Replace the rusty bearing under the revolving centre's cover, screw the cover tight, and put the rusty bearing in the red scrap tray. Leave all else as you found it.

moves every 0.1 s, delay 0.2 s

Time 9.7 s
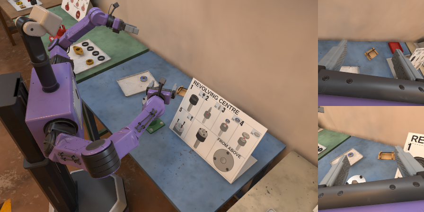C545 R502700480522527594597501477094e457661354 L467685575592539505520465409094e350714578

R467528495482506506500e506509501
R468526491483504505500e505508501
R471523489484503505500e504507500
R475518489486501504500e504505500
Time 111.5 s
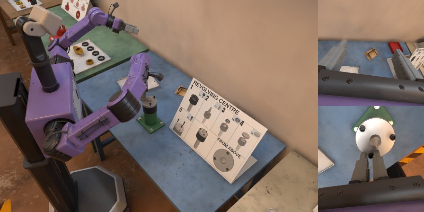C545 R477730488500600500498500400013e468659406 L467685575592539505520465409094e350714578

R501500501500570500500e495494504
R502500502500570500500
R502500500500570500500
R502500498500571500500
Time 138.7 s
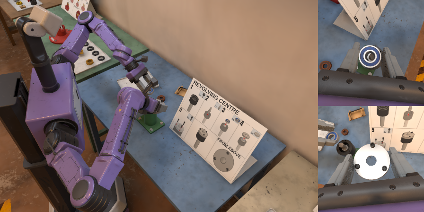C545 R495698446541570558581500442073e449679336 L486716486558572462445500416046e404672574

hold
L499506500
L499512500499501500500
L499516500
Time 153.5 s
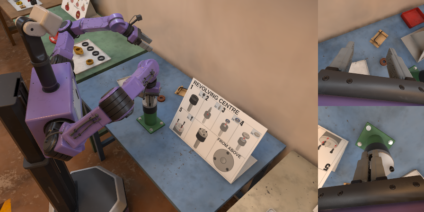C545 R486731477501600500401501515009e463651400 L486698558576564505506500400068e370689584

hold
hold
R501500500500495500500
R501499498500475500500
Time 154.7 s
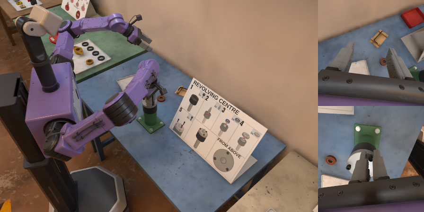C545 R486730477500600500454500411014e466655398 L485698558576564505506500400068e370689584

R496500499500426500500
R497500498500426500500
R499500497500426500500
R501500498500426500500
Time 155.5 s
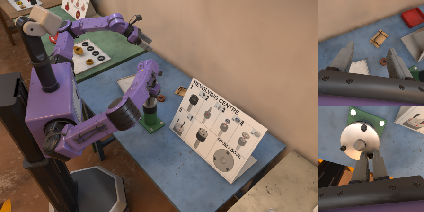C545 R485730476500600500596500474014e469658396 L485698558576564505506500400068e370689584

R502500501499426500500
R501500501499426500500e500501502
R501500502500426500500
R500499502500426500500
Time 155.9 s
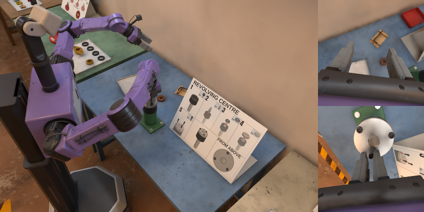C545 R486730477500600500581500559014e470660396 L485698558576564505506500400068e370689584

R499499502500426500500
R498500501500426500500
R498500500500430500500
R499500500500451500500
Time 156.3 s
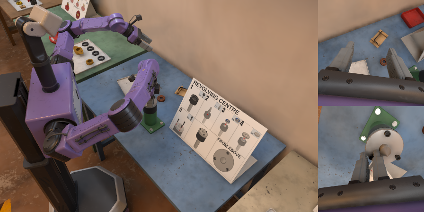C545 R486730477501600500505500600014e470661396 L485698558576564505506500400068e370690584

R500500500499475500500
R500500500
hold
hold
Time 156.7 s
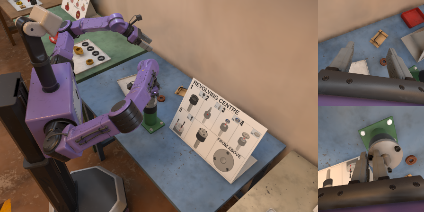C545 R486730477500600500452500588014e470661396 L485698558576564505506500400068e370690584

R500500499500500500487
hold
hold
hold
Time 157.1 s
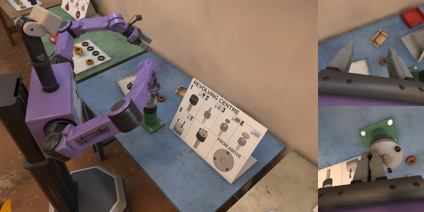C545 R486730477501600500452501588009e470661396 L485698558576564505506500400068e370690584

R500500500500504500500
R500500500500525500500
R499500500501549500500e498497500
R499500500501567500500
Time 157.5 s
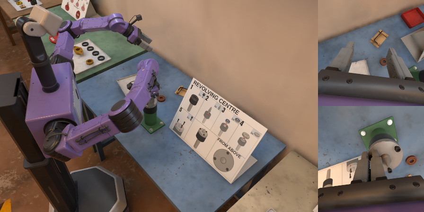C545 R486730477500600500454500589008e470661396 L485698558576564505506500400068e370690584

R499500500501573500500
R500500499500574501500
R500500499500574501500
R500500499500574500500
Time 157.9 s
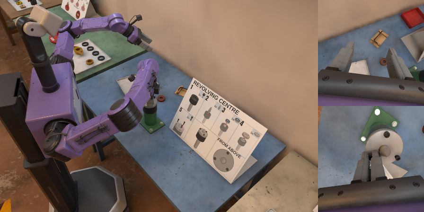C545 R486730477501600500529500596008e470660396 L486698558576564505506500400068e370690584

R499500499500574500500
R499500499500574500500e497494501
R499500499500574500500
R499500499500574500500
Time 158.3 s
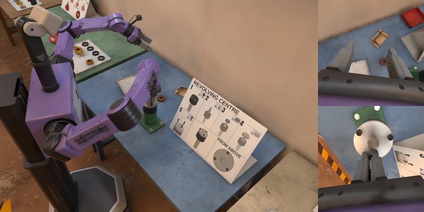C545 R486730477500600500593500537008e470660396 L485698558576564505506500400068e370690584

R499500499500574500500
R499500499500574500500
R499500499500574500500
R499500499500574500500e495494503
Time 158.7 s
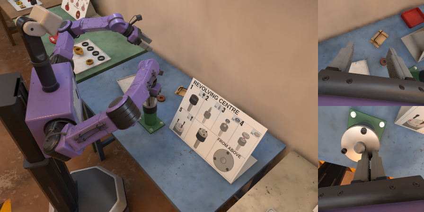C545 R486730477500600500587500451008e469658397 L486698558576564505506500400068e370689584

R499500499500574500500
R499500499500574501500
R499500499500574501500
R499500499500574501500
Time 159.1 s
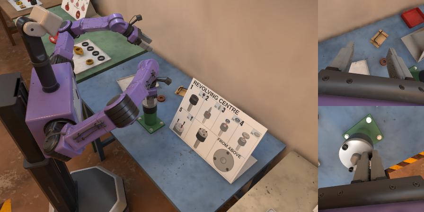C545 R486730477501600500517500401008e467657397 L485698558576564505506500400068e370690584

R499500499500574500500
R499500500500574500500
R499500500500574501500e493491505
R499500500500573501500
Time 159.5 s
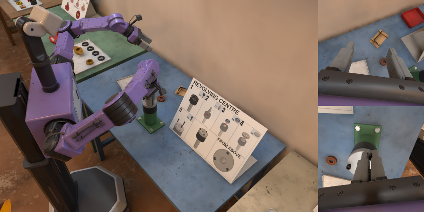C545 R486730477500600501434501425008e466655398 L485698558576564505506500400068e370690584

R499500500500569501500
R499500500499549500500
hold
R499500500500507500500
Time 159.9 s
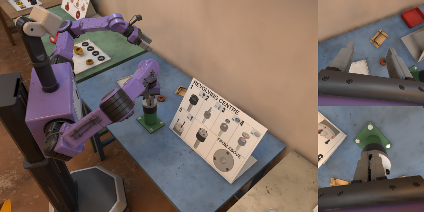C545 R486731477500600500400500502008e464652399 L485698558576564505506500400068e370690584

hold
hold
R499500500500500500510
R499500500500500500505
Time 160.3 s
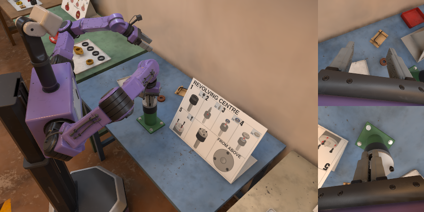C545 R486731477500600500401500514008e463651400 L486698558576564505506500400068e370690584

hold
hold
R501500499500496500500
R501500498500475500500
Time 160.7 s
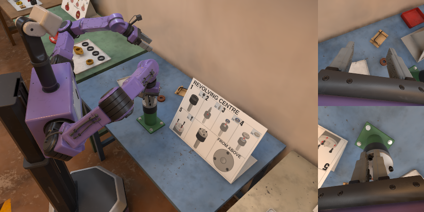C545 R485731477500600500401500514013e463651400 L485698558576564505506500400068e370690584

R501500497500451500500
R501499497500433500500
R502499499500428500500
R502500501500426500500
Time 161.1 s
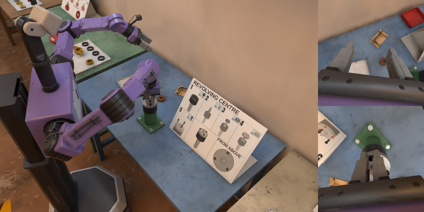C545 R486731477500600500402500480013e464652399 L485698558576564505506500400068e370690584

R501500502500426500500
R499500502500426500500
R498500501500426500500
R497500500500426499500e502502499
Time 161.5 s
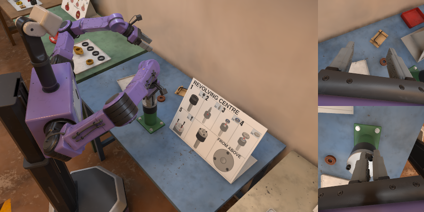C545 R486731477500600500454500411013e466655398 L485698558576564505506500400068e370690584

R496500499500426499500
R497500498500426500500
R499500498500426500500
R501500498500426500500
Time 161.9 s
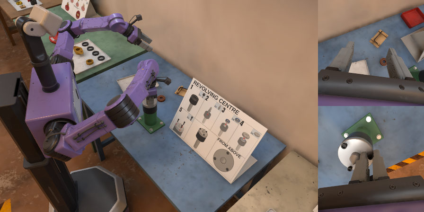C545 R485730477500600500540500408013e467657397 L485698558576564505506500400068e370689584

R502500499500426500500
R502500499500426500500
R502500500500426500500
R502500500500426500500
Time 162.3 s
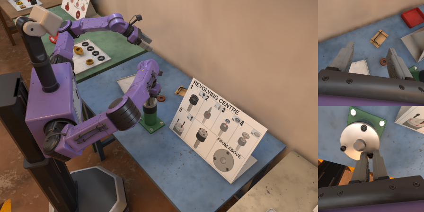C545 R486731476500600500596500474013e469658396 L485698558576564505506500400068e370689584

R502500501500426500500
R501500501500426500500
R501500502500426500500e500500502
R500500502500426500500
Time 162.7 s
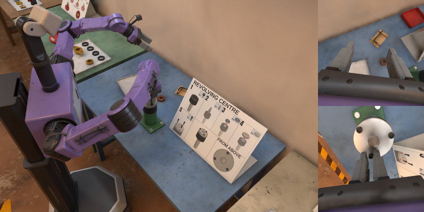C545 R486731477500600500581500559013e470660396 L485698558576564505506500400068e370689584

R499499502500426500500
R498499501500426500500
R498500500500431500500
R499500499500451500500
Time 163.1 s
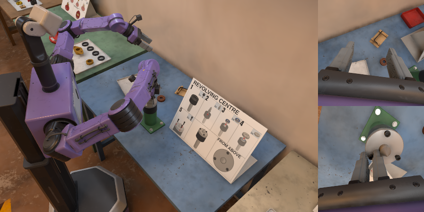C545 R486730477500600500505500600013e470660396 L485698558576564505506500400068e370689584

R499500500500475500500
hold
hold
hold
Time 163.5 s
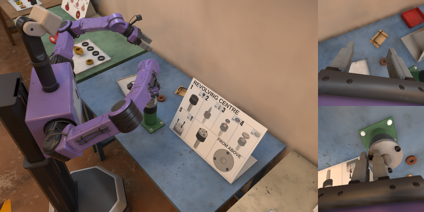C545 R486730477500600500453500588013e470661396 L485698558576564505506500400068e370689584

R500500499500500500487
hold
hold
hold
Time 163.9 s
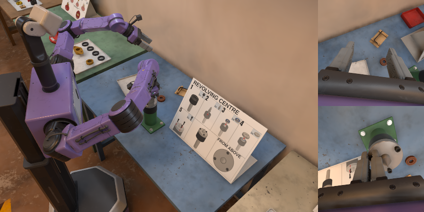C545 R486730477500600500452500588009e470661396 L485698558576564505506500400068e370689584

R500500500500504500500
R500500500500525500500
R500500500500549500500
R500500500500567500500
R500500499500573500500
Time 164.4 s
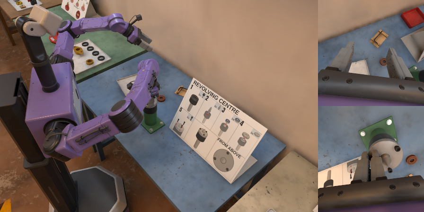C545 R486730477500600500459500591008e470661396 L485698558576564505506500400068e370689584

R500500499500574500500e497496502
R500500499500574500500
R500500499500574500500
R500500499500574500500
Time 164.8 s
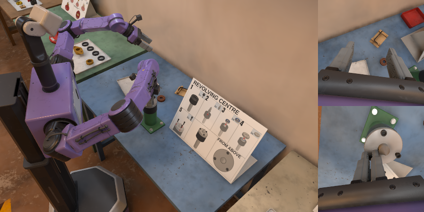C545 R486730477500600500540500592008e470661396 L485698558576564505506500400068e370689584

R500500499500574500500
R500500499500574500500
R500501499500574500500e497495502
R499501499500574500500
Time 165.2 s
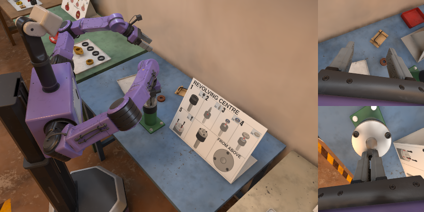C545 R486730477500600500596500527008e469660396 L485698558576564505506500400068e370690584

R499501499500574500500
R499501499500574500500
R499501499500574500500
R499501499500574501500
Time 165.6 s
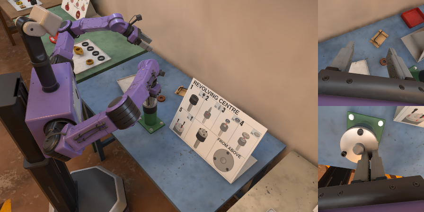C545 R486730477500600500581500442008e468658397 L485698558576564505506500400068e370690584

R499501499500574501500e495494503
R499501499500574501500
R499501499499574500500
R499501499499574500500
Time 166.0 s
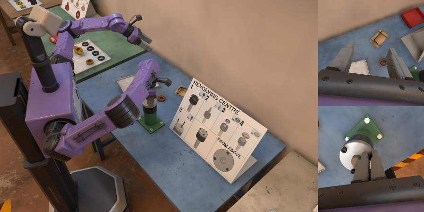C545 R486731477500600501506501400008e468657397 L485698558576564505506500400068e370690584

R499501499500574500500
R499501500500574501500
R499501500500574501500
R499501500500570501500
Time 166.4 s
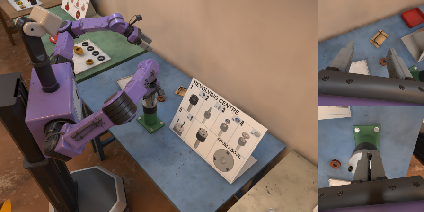C545 R486731477501600500426500433008e466654398 L485698558576564505506500400068e370690584

R499501500500549500500
R499501500500525500500
R499501500500507500500
hold
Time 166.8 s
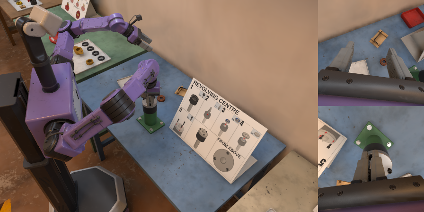C545 R486731477500600500400500509008e464653399 L485698558576564505506500400068e370690584

hold
R499501500500499500510
R499501500500499500505
R500500500500495500500
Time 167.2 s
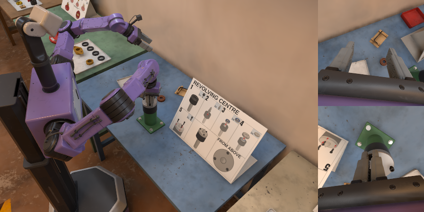C545 R486731477500600500401500516008e464652399 L485698558576564505506500400068e370690584

R501500499500475500500e501500499
R501500497500451500500
R502500497500433500500
R502500498500427500500
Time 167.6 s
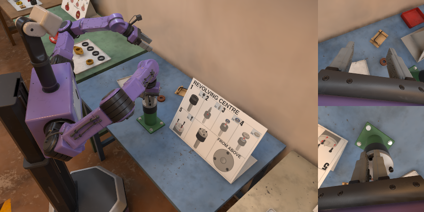C545 R486731477500600500400500508013e464653399 L485698558576564505506500400068e370690584

R502500500500426500500
R501500502500425500500
R500500502499425500500
R498500502499426500500
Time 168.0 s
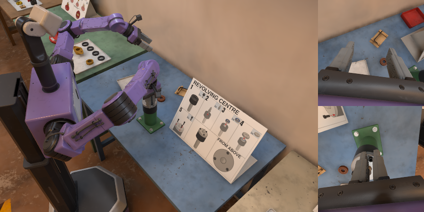C545 R486731476500600500427500432013e466655398 L485698558576564505506500400068e370690584

R497500501500426500500
R496500499500426500500e501502497
R497500498500425500500e501501496
R498500498500425500500
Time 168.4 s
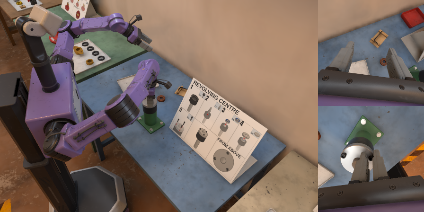C545 R486731477500600499508499400013e468657398 L485698558576564505506500400068e370690584

R500500498500426500500
R501500499500426500500
R502500499500426500500
R502500500500426500500
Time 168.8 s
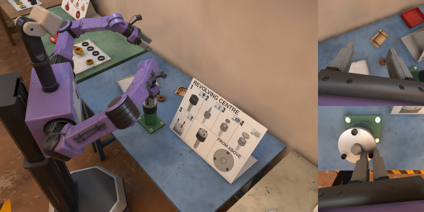C545 R485731477500600500583500444013e468658396 L485698558576564505506500400068e370689584

R502500500500426500500
R503500500500426500500
R502500501500425501500
R501500502500425500500
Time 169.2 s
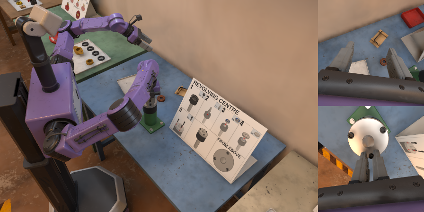C545 R486731477501600500596499529013e469660396 L485698558576564505506500400068e370689584

R499500502500426500500
R498500502500426500500
R498500501499426500500e499499502
R499500500500430500500
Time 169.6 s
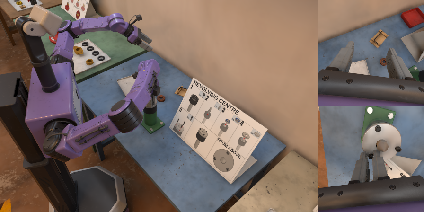C545 R486731477500600500536500593013e470661396 L485698558576564505506500400068e370689584

R499500500500450500500
hold
hold
hold
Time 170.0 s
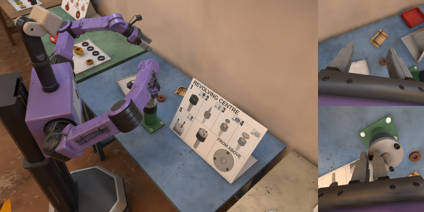C545 R486731477500600500457500590013e470661396 L485698558576564505506500400068e370690584

hold
R500500500500500500487
hold
hold
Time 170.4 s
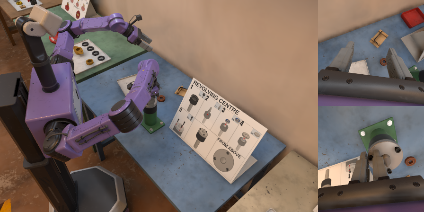C545 R486731477500600500451500587013e470661396 L485698558576564505506500400068e370690584

hold
R500500500500513500500
R500500500500537500500
R500500500500560500500
R500500500500571500500
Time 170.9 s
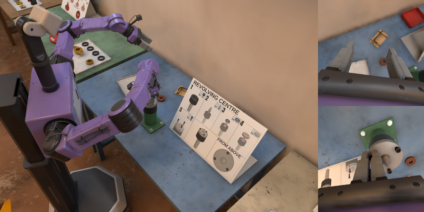C545 R486731477500600500453500588009e470661396 L485698558576564505506500400068e370690584

R500500499500574500500
R500500499500574500500
R500500499500575500500e497495502
R500500499500574500500
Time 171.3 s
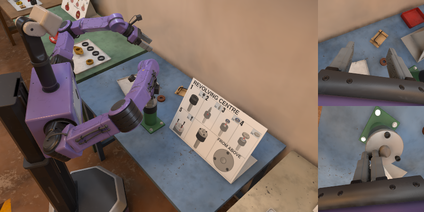C545 R486731477500600500528500596009e470661396 L485698558576564505506500400068e370690584

R500500499500575500500
R500500499500574500500
R500500499500575500500
R500500499500574500500
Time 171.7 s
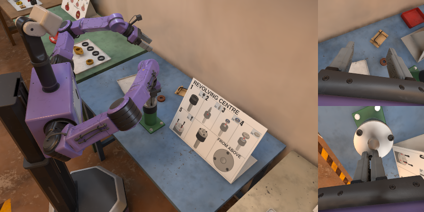C545 R486731478500600500592500538009e469660396 L485698558576564505506500400068e370690584

R499500499499574500500
R499500499499574500500
R499500499500575500500e495493503
R499500499500575500500
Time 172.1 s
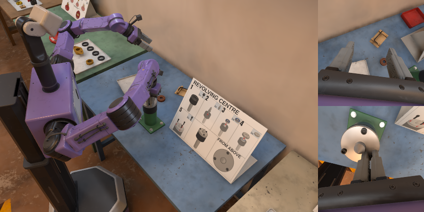C545 R486731478500600500588500452009e469659397 L485698558576564505506500400068e370690584

R499500499500575500500
R499500499500574500500
R499500499500574500500
R499500499500574500500
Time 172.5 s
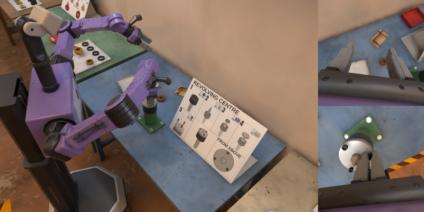C545 R486731477500600500517500401009e467657397 L485698558576564505506500400068e370690584

R499501499500574500500
R499501500500575500500e494493505
R499501500500575501500
R499501500500575501500
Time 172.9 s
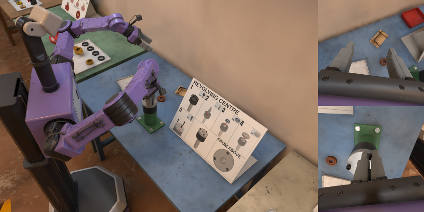C545 R486731477501600500434501425009e466655398 L485698558576564505506500400068e370690584

R499501500500561500500
R499501500500537500500
hold
hold
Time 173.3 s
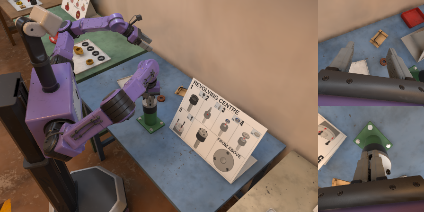C545 R486731477500600500400500503009e464653399 L485698558576564505506500400068e370690584

hold
R500501500500499500510
R500501500500499500505
R500501500500496500500
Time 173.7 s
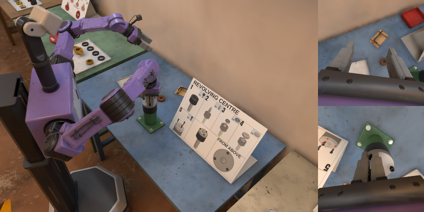C545 R486731477500600500401500516009e464652399 L485698558576564505506500400068e370690584

R500500498500477500500
R501500497500454500500
R502500497500437500500
R502500498500432500500
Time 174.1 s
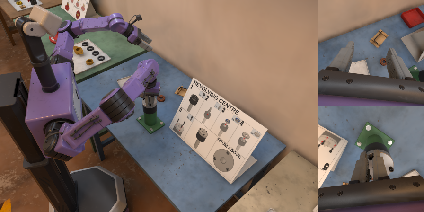C545 R486731477500600500400500510013e464653399 L485698558576564505506500400068e370690584

R502500500500431500500
R501500502500431500500e503504501
R501500502499431500500
R499500502500431500500
